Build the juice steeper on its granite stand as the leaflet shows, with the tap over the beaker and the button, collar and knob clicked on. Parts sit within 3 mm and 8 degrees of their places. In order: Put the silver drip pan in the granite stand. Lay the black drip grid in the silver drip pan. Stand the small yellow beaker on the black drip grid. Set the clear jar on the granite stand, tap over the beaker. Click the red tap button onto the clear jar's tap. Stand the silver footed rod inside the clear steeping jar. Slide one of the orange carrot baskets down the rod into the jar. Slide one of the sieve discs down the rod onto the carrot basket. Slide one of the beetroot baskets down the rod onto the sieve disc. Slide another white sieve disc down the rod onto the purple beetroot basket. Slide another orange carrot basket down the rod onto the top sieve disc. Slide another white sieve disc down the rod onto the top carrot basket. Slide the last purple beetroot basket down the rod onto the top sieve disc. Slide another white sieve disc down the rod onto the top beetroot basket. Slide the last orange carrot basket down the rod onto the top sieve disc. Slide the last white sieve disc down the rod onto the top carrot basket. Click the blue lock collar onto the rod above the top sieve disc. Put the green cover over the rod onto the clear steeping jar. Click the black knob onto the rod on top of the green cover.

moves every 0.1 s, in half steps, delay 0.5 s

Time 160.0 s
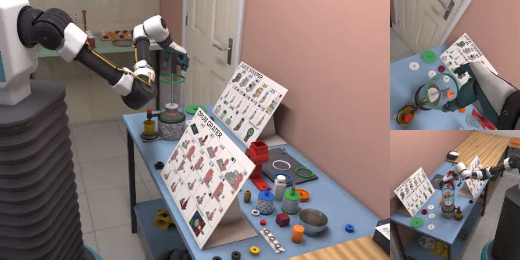C527 R482628641500600500577500564084t515496625i524595626m506596626r490540566l479539560e455620556

R583552453500522500500t500501500i500500499m500499500
R573560452501518499500t500506500i500497500m500496500r500500498l500501498
R567568449501516499500t500501500i500499500m500499500r500501500l501500500
R559574446501514499500r500500501
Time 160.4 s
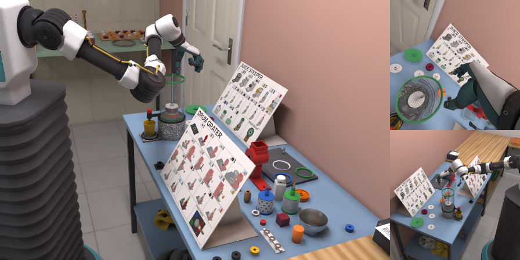C527 R499628635500600500587500549074t515502625i524592626m506592625r490540565l479539559e463610549

R551580443500512500500t500498500r500500501l500500501
R542582440500508500500m500501500
R532584441500506500500
R522588440500506497500
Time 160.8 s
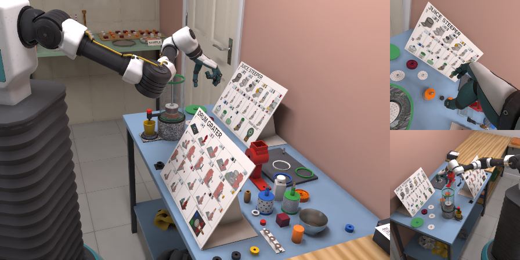C527 R517639626499600500594501534068t515505625i524590625m506588625r490540566l478539559e468602540

R514592439500506497500
R510594441500506500500
R507590446500506500500
R502586456500506500500
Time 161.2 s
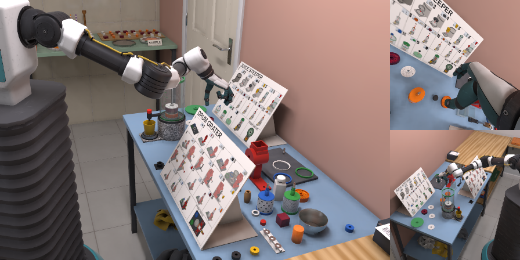C527 R528656614499600500596501527068t515505625i524588625m506588625r490540566l479539560e468601534

R498572472
R497552486500504500500
R497530494
hold
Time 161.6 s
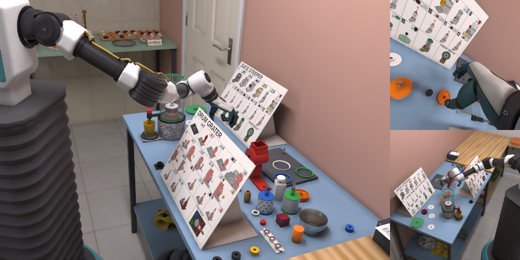C527 R533675602499600500597501523068t515505625i524588625m506588625r490540566l479539560e464608530

R497500500
hold
R497496500
hold
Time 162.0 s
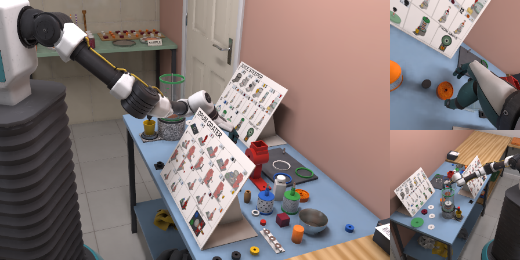C527 R533691595499600500598501519068t515505625i524588625m506588625r490540566l479539560e457618532

hold
R500494500
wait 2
R497494500
hold
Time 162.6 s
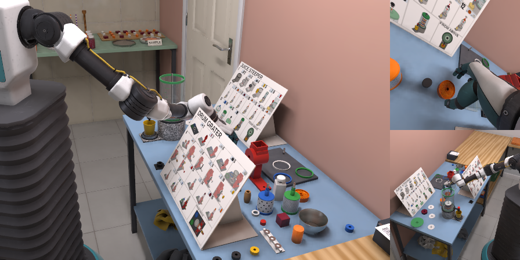C527 R533693595499600500598501519068t515505625i524588625m506588625r490540566l479539560e456619533

R497498500
R497510500500500497500
R494522500
R494530500
R496530501
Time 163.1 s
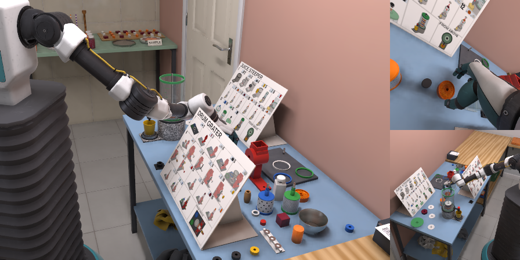C527 R533693595499600500598501519068t515505625i524588625m506588625r490540566l479539560e456619533

R497528500
R497520500
R497510500
hold
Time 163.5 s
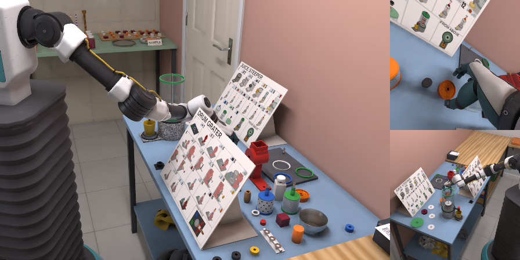C527 R533695595500600500598500519068t515505625i524588625m506588625r490540566l479539560e455621534

hold
hold
Rt500504500i500494500m500495500
hold
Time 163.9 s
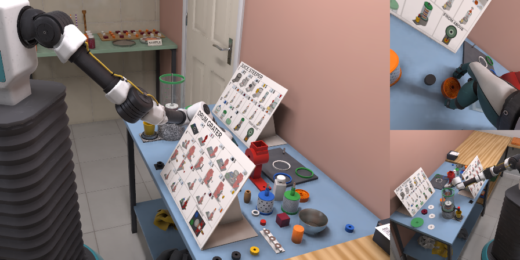C527 R533702595500600500598500519068t515505625i524588625m506588625r490540566l479539560e452625539

Rt500504500i500494500m500495500
Rt500504500i500495500m500495500
Rt500504500i500495500m500495500
Rt500504500i500495500m500495500
Rt500499500i500500501m500495500
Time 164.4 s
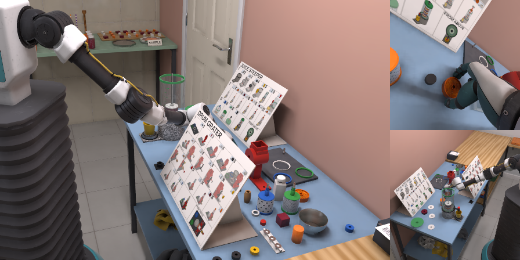C527 R533702595500600500598500519063t515507625i524585625m506586625r490540566l479539560e452625539

Rt500502500i500499500m500499500
Rt500508499i500497499m500498499r500500498l500500499
Rt501515499i500494499m500496499r500500497l501500497
Rt501516498i499493499m500494498r500500497
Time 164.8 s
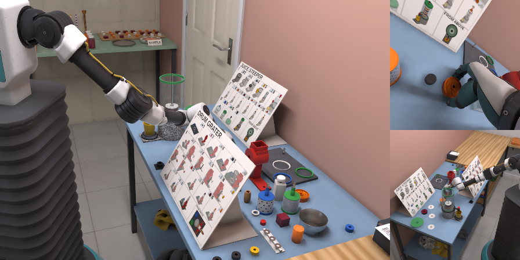C527 R533702595500600500598500519054t515511625i524580625m506580625r490540566l479539560e452625539

Rt501515498i499491499m500492498r500500497l501501497
R497484500m500491498r500500497
R497466500r500500497l500500498
R496442507499496499500r500500497l500500498
R488422520500492500500
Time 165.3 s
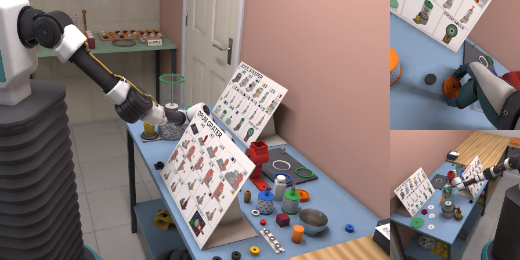C527 R533702595500600500598500519051t515512624i524579625m506579625r490540564l479539558e452625539

R478408538500486500500t501516498r500501497l500501498
R471404553500482500500
R468404564500480500500
R469404569500480500500r500501498l500501498
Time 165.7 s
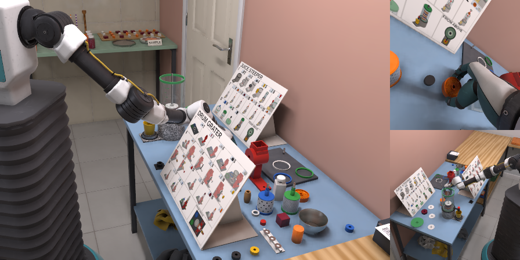C527 R533698595500600500598500519051t515512624i524578625m506578625r490540561l479540555e453624537

R468404570499480501500
R468402570499480501500
R468404567500482500500r499502499
R465404564500484500500
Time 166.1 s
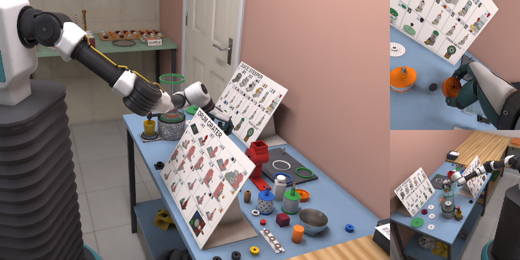C527 R529680604501600500596499529051t515512624i524578625m506578625r490541558l478541553e460614530

R458402560500486500500
R451402556500486500500
R445404550500488500500
R437408544500488500500
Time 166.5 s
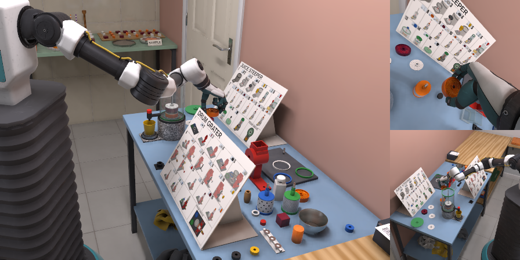C527 R523661618501600500591499542051t515512624i524578625m506578625r490542556l478542551e465606532

R427410540500488500500
R419416534500486500500
R413428528500486500500
R410440522499486501500
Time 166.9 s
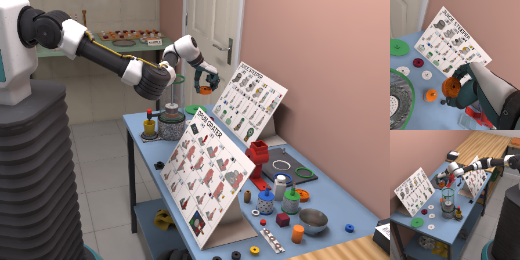C527 R514641630501600500586499552051t515512624i524578625m506578625r490543556l478542551e467604539

R423458516499488501500
R442478512500490500500
R465494506
R483498503
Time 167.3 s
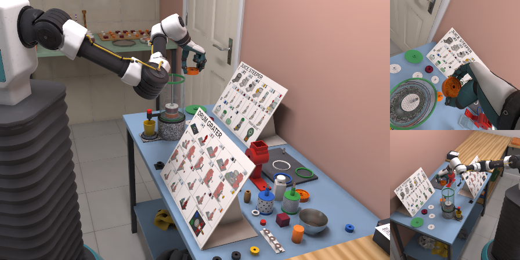C527 R499624638501600500581499559051t515512624i524578625m506578625r490543556l478542551e465607549

hold
R497498500500498503500
hold
R497496500500500500500
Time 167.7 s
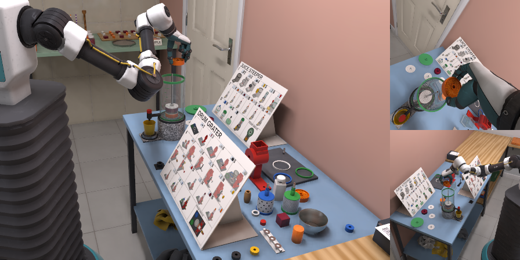C527 R484617641501600500576499565051t515512624i524578625m506578625r490543556l478542551e459614558

hold
R496498501
R489510503
R482524504
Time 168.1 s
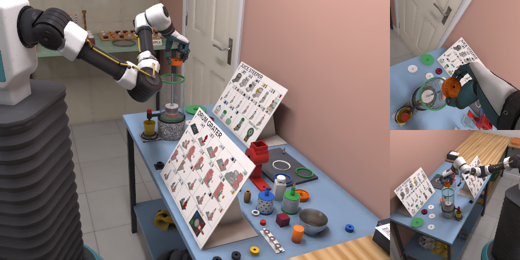C527 R484617641500600500575500566051t515512624i524578625m506578625r490543556l478542551e458615559

R479538504
R483542503
R489536500
R494528500
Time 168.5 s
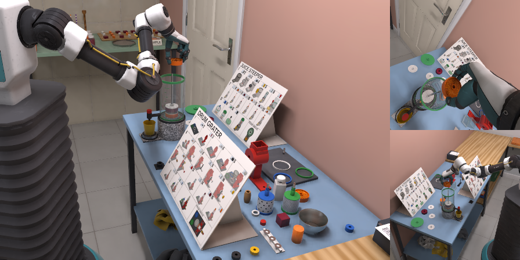C527 R483618641500600500575500566051t515512624i524578625m506578625r490543556l478542551e458615559

R497524500
R497526500
R497528500
R497526500t501512499i499494500m500495499
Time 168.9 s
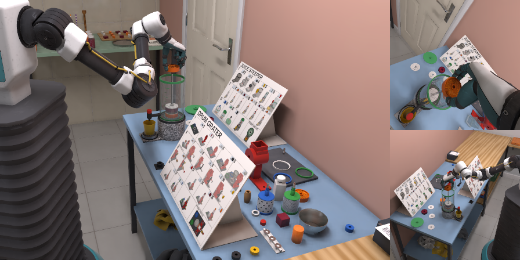C527 R480626642500600500575500566051t515512624i524578625m506578625r490543556l478542551e454620558

R497518500t500504500i500498500m500498500
Rt500499500i500501500m500501500
Rt500497500i500503500m500503500
R497496500t500496500i500505500m500504500
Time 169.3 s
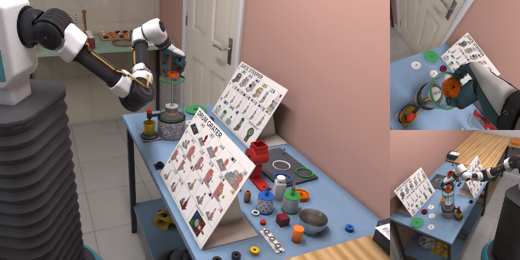C527 R480632642500600500575500566051t515512624i524578625m506578625r490543556l478542551e452623556

hold
Rt500499500i500503500m500504500r500499502l500499501
Rt500501500r500498506l501498505
Rr500499504l500499504
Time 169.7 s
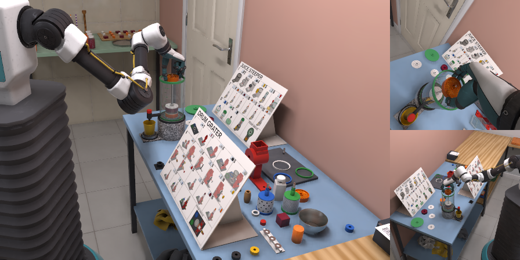C527 R480636642500600500575500566054t515510624i524579625m506579625r490543556l478542551e451625555

Rr500497504l501498504
R497494500r500498504l501498503
R497476500l501499503
R497458500
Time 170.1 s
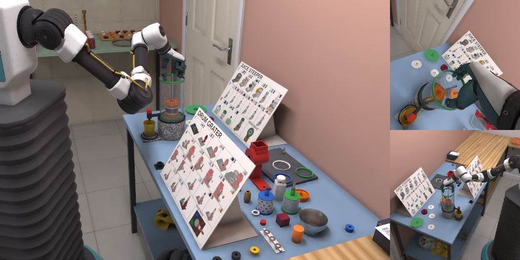C527 R480636642500600500575500566061t515508624i524584625m506583625r490542557l478541552e451625555

R497448500r500500502
R497454500l500500501
R497472500r500501502
R497488500l500500501
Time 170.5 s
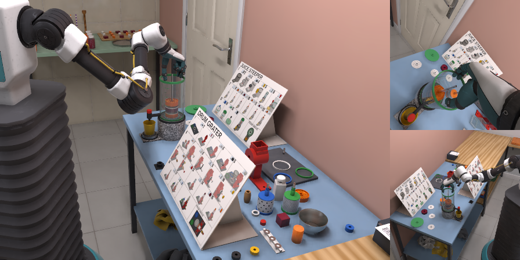C527 R480635642500600500575500566061t515509624i524584625m506585625r490539563l479538557e451625555

hold
hold
hold
hold
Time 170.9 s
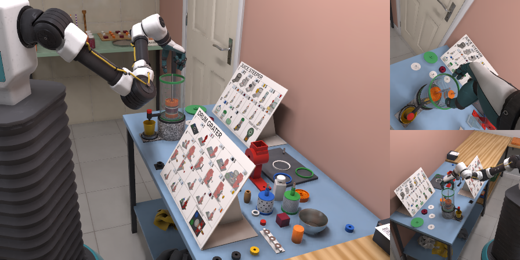C527 R480626642500600500575500566061t515509624i524584625m506585625r490539565l478539559e453621558

R497498500
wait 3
Ri499502500m500499500
Rt500495501i498507501m499490498
Rt500488500i495514500m499468479
Rt500483499i493517498m500462460
Rt501484498i494514497m501474456
Rt500490498m501490471
Rt500496499m501499489
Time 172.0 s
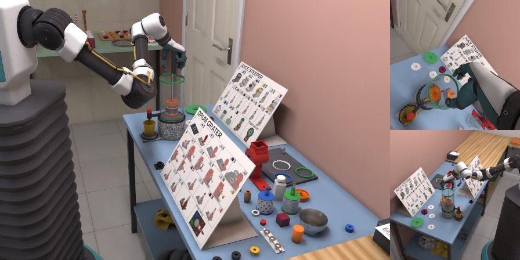C527 R480626642500600500575500566061t515508624i523585626m506584625r490540566l478539559e453621558

Rm500500496
Rm500500498
hold
hold
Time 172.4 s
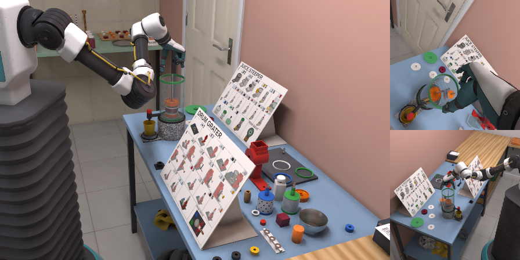C527 R480626642500600500575500566070t515490623i516604624m506544582r490540566l478539559e453621558

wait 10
B503502496
B508507489
B514512479
B521516471
B527520463
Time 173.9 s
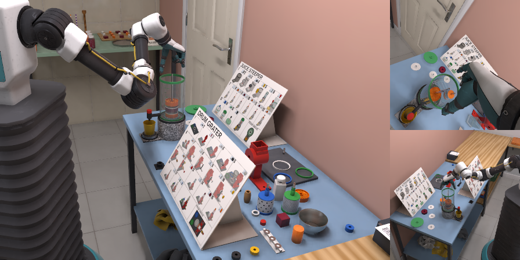C527 R480626642500600500575500566072t515488623i516606623m506544574r490540566l478539559e453621558

B532524456
B537528448
B541531442
B545534437
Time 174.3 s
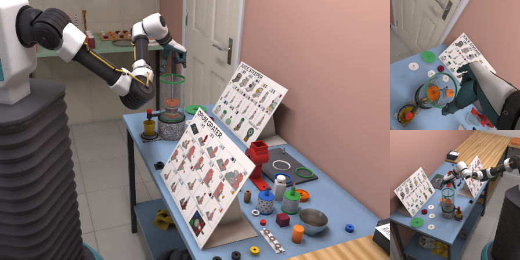C527 R481626640500600500578500563072t515488623i516606623m506544574r490540566l478539559e451621558

B548535434
B552537429
B554539426
R501500504 B555540424
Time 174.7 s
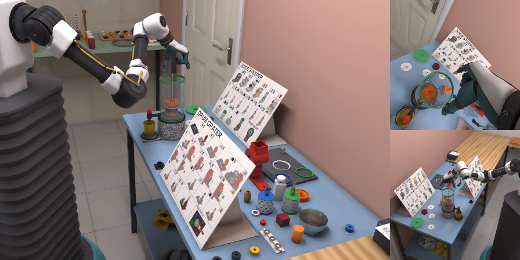C527 R485626637500600500586500552072t515488623i516606623m506544574r490540566l478539559e445621560

B555540424
B555539424
B554538426
B553538427
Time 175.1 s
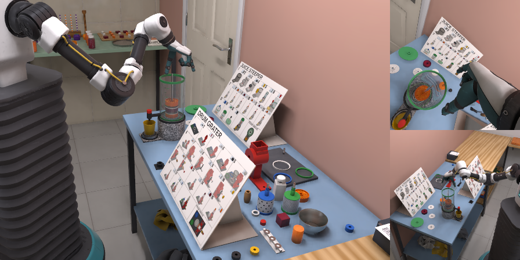C527 R489626631500600500594500534072t515488623i516606623m506544574r490540566l478539559e435621563

B550536431
B546534436
B542531442
B538529447
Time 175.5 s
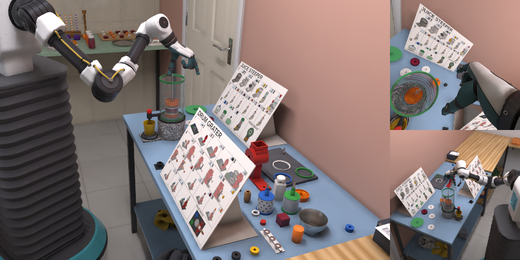C527 R492626625500600500599500513072t515488623i516606623m506544574r490540566l478539559e425621568

B533525454
B528521461
B522517468
B516513477
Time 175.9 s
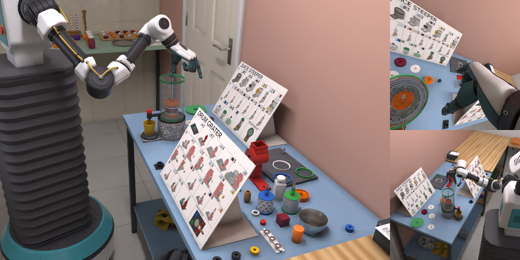C527 R495626618500600500600500493072t515488623i516606623m506544574r490540566l478539559e417621576

B510508486
B504503494
hold
hold
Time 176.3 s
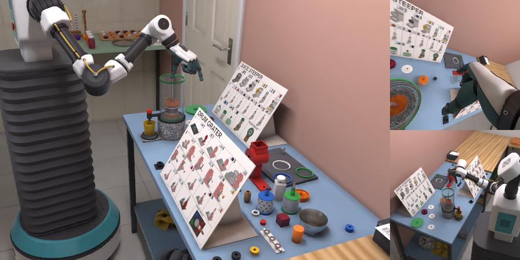C527 R495626613500600500598500480072t515488623i516606623m506544574r490540566l478539559e412621581

hold
hold
hold
hold
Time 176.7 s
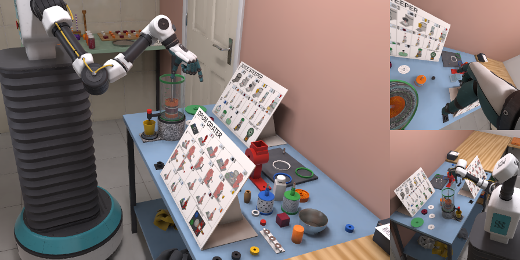C527 R495626611500600500597500476072t515488623i516606623m506544574r490540566l478539559e411621583

hold
hold
hold
R497504503e500504494
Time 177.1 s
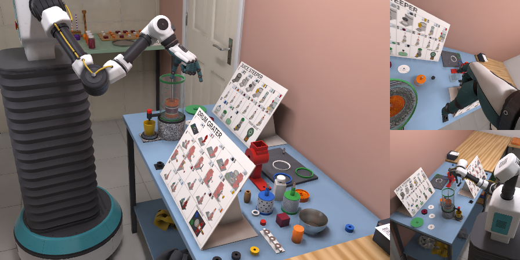C527 R495626611500600500597500477072t515488623i516606623m506544574r490540566l478539559e411621584

R499518504e500518494
R499538504e499534493
R499548501e496542490
R499550501e497542489
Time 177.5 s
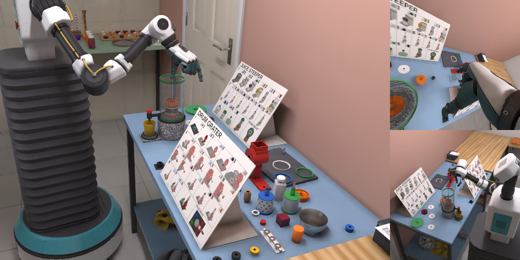C527 R495626611500600500597500477072t515488623i516606623m506544574r490540566l478539559e411621584

R499544501e500540489
R500540503e502538487
R497540503e502536487
R497536503e503534486
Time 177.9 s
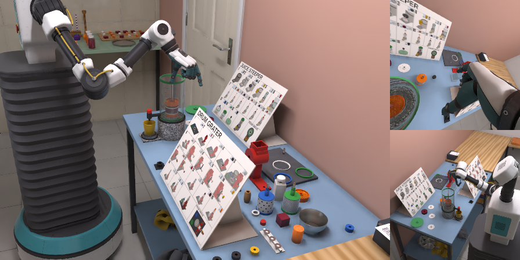C527 R495632611500600500597500476072t515488623i516606623m506544574r490540566l478539559e411625584

R499532501e503530483
R499522501e507524482
R499508501e506510483
hold
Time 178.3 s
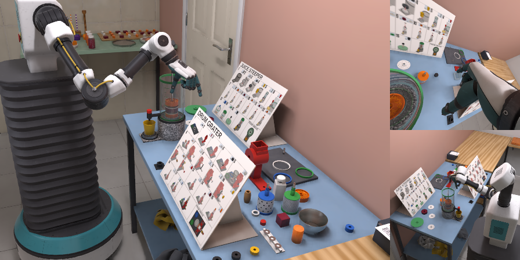C527 R495643611500600500597500476072t515488623i516606623m506544574r490540566l478539559e411635583

hold
hold
R497500503
Rt500504501i499496501
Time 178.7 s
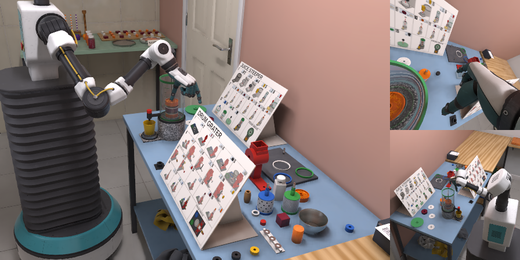C527 R495650611500600500597500476072t515488623i516606623m506544574r490540566l478539559e411642580

R508488506t500516501i499482498
R521472513t500516499i500482497
R539458529500502500500t500513496i500484491
R557452548t500510490i501487485
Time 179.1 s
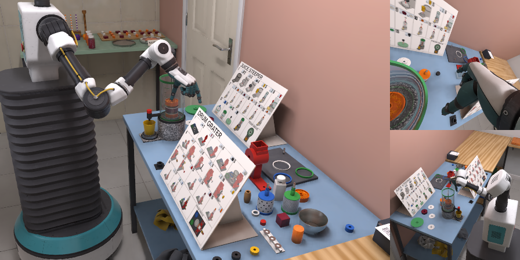C527 R495649611500600500597500476072t515488623i516606623m506544574r490540566l478539559e412642580

R565454571500502500500t501511485i501489488
R563460589499504499500t501511487i502490493
R549476600t501512492i501492498
R533492610499502499500t501510497
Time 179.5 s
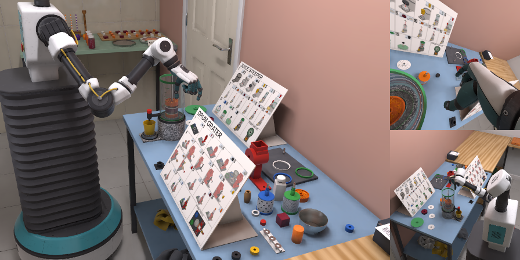C527 R498646613500600500597500476047t515503623i515588621m506544574r490540566l478539559e415644585

R513512612500502500500t500500499
R498528613i500499500
R482548606499502499500t500501500
R473562596
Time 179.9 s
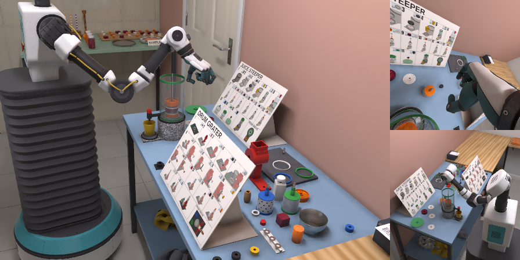C527 R511638628500600500597500474027t516517608i517573608m506544574r490540566l478539559e429644616

R466578580500500500500
R465586567t500501499i500498499
R466596555500498500500i500499500
R471602545t500502500i500498500
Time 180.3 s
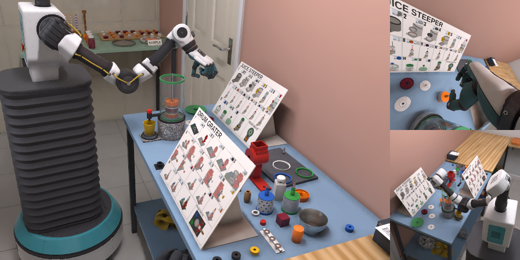C527 R513641651500600500596500473021t516520607i517569608m506544574r490540566l478539559e430642641

R475612532500496500500t501505499i501496499m500500498r500500498l501501498
R481612521t500501500i500501500m500500499r500500499l501500499
R486608511m500500501r500500501l500500501
R490600507501498499500r500500501
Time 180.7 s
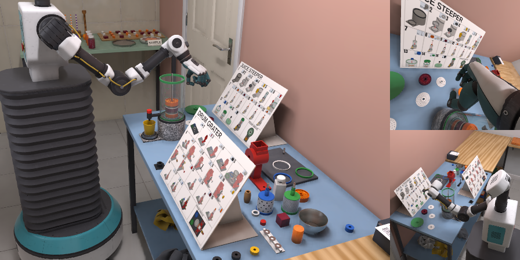C527 R507658667500600500596500473017t517524606i517568607m506544574r490540566l478539559e418649654

R494580503m500500501l500500501
R497556500
R499528501
hold
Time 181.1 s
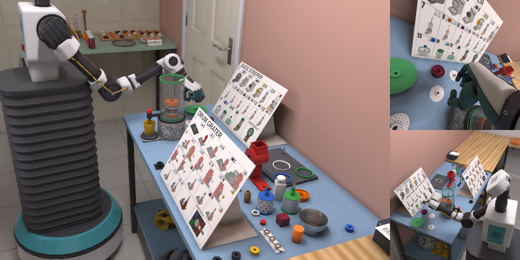C527 R503682673500600499597500475014t517526606i518567607m506544573r490540565l479539558e407657655

R499498501
hold
R497498500
R497506500
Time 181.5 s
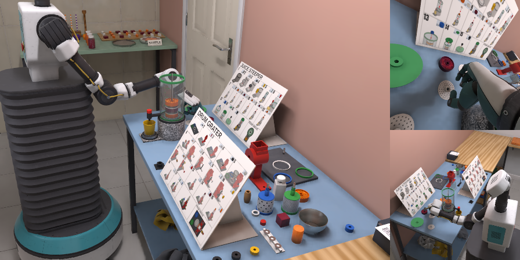C527 R502697673500600500597500476016t517525606i517569607m506543574r490540566l478539560e403660653

R494518500
R494526500
R497528500500500500500
R499526501
R499522501
